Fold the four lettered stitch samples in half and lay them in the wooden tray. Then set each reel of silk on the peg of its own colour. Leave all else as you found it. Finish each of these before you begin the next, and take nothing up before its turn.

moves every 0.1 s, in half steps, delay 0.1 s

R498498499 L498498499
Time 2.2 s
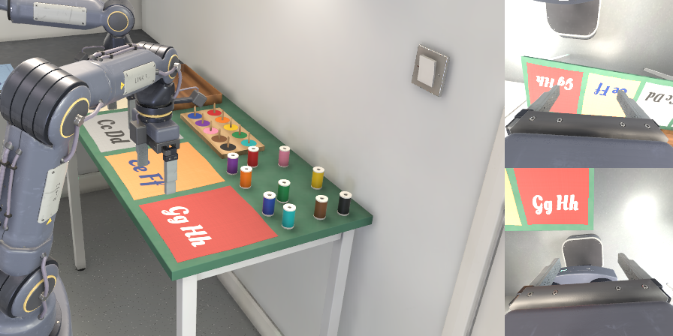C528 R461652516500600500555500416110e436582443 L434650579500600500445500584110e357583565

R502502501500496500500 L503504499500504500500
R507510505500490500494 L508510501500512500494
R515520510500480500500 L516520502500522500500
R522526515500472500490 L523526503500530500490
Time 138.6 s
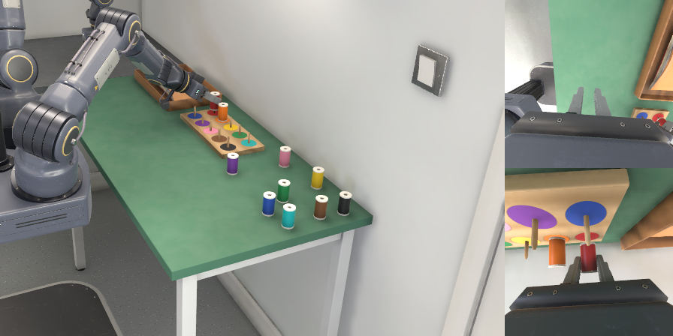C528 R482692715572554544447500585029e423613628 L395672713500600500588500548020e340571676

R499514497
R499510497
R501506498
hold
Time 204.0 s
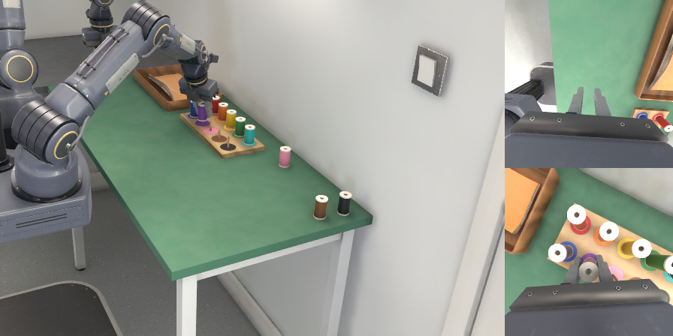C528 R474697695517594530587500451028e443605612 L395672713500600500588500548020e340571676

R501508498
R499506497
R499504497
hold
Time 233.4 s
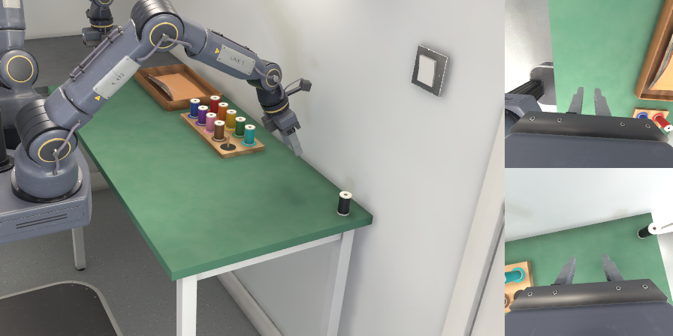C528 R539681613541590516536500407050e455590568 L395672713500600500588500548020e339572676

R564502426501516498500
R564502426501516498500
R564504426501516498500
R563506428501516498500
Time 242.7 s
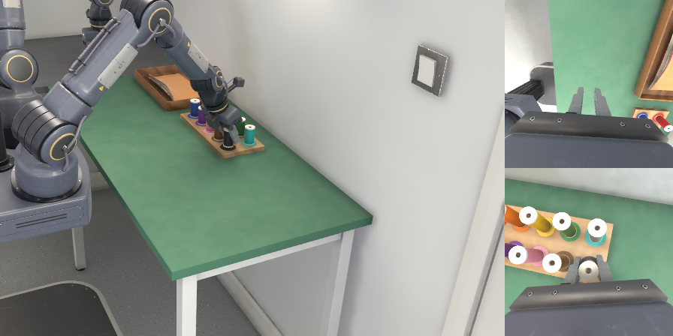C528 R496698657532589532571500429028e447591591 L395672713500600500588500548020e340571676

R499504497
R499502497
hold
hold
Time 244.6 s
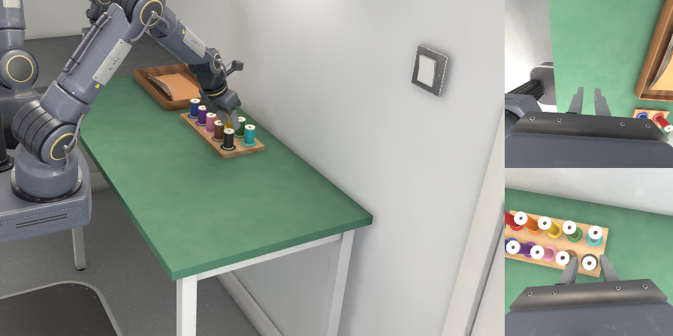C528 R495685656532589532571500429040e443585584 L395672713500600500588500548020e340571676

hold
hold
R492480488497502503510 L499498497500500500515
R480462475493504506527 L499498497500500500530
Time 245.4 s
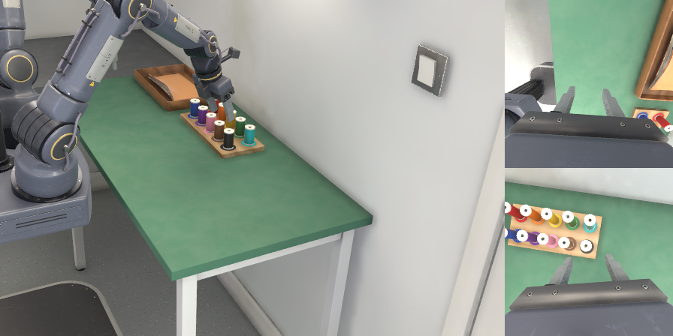C528 R488674646526594524567500426070e438579576 L395672713500600500588500548060e340571676

R441468414487508516500
R440474412487506516515 L499500497500500500516
R442482413488504515500
R447488421489502511503 L501498498501500498516
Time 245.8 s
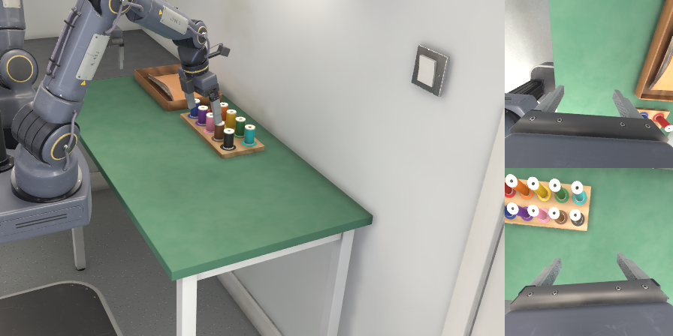C528 R476668629517598514564500423107e431573564 L394672713500600499588500548095e340571676

R457494434492502510500 L500498500
R467498453495502507500 L498498499
R482500474
hold
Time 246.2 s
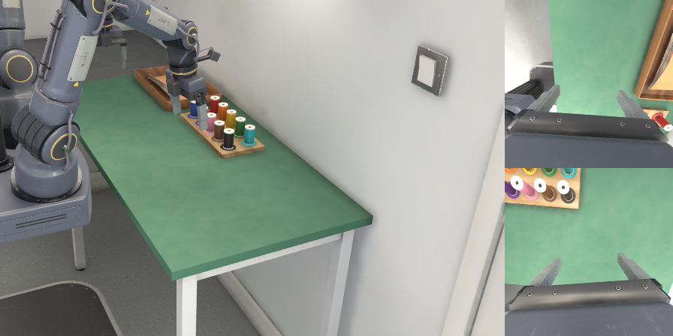C528 R469667617511599509562500422110e426571554 L395672713501600500588500548110e340571676

hold
hold
hold
hold
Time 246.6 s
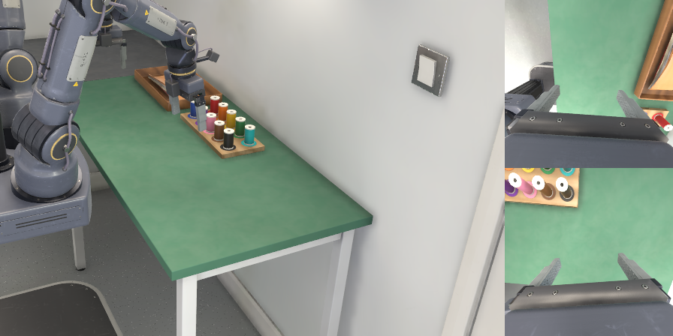C528 R469667617511599509562500422110e426571554 L395672713501600500588500548110e340571676

hold
hold
hold
hold
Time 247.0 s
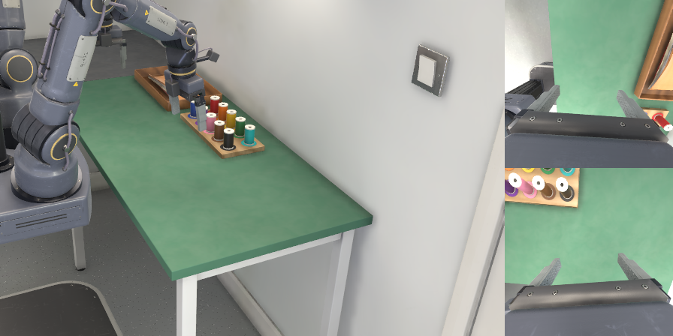C528 R469667617511599509562500422110e426571554 L395672713501600500588500548110e340571676

hold
hold
hold
hold
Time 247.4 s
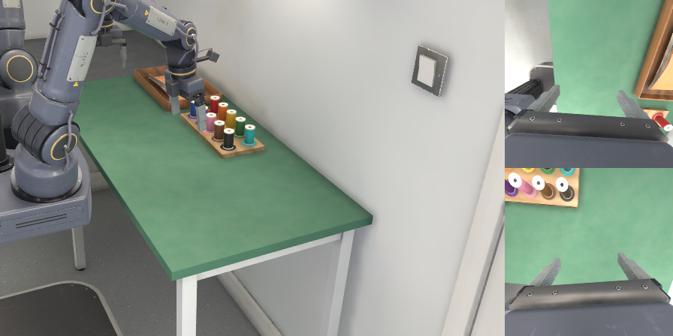C528 R469667617511599509562500422110e426571554 L395672713501600500588500548110e340571676

done
